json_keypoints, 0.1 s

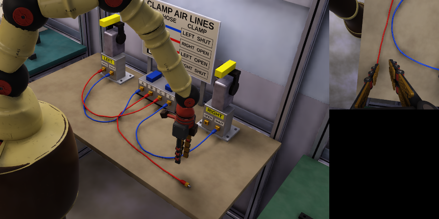R 439 -372 963, 1 1 -100, 98 20 1, 32. Base. Camera -374 -882 1901, 64 47 -60, 63 -78 5
{"arm": {"points": [438.2, -372.6, 1082.7, 413.9, -377.1, 962.5, 464.4, -366.6, 963.0]}, "base": [0.0, 0.0, 0.000]}

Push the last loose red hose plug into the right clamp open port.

{"arm": {"points": [415.6, -403.5, 1066.9, 390.3, -405.2, 946.8, 441.8, -402.3, 947.0]}}
